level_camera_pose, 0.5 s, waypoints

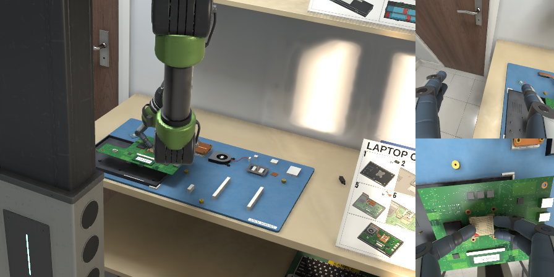R -96 940 1654, 5 100 -2, 91 -6 -41, 27, tips 0 -22 129, 12 22 131, -12 21 131. L -409 751 1786, 15 68 71, 97 3 -24, 126, tips 0 75 145, 12 -74 147, -12 -74 147. Base. Camera 1854, 3 47 88, 100 -7 0
R476735664505600498591494459027t500500500i500500500m500500500 L398688696515568571597503476126t500500500i500500500m500500500 B500500500

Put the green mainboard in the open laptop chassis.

R463739670505600497591494459012t500511495i500492496m500491495
